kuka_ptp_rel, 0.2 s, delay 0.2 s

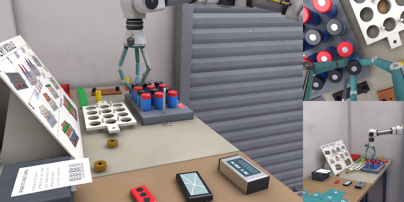R joints 121 50 -119 83 104 -82 72, 675 -411 73, 1 -2 -100, 72 -69 2, 26, tips 0 -18 198, 17 10 199, -17 10 199. Torso joints 250. Base. Camera 739 512 320, -13 -94 -31, -99 13 -1

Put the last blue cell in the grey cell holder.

PTP_REL {A1 0.21, A2 0.02, A3 0.07, A4 0.02, A5 0.08, A6 -0.25, A7 0.00}
GRIP(30.2)
SET_thumb({thumb_x 0.0, thumb_y -2.8, thumb_z -0.2})
SET_index({index_x 1.8, index_y 1.7, index_z -0.2})
SET_middle({middle_x -1.8, middle_y 1.7, middle_z -0.1})
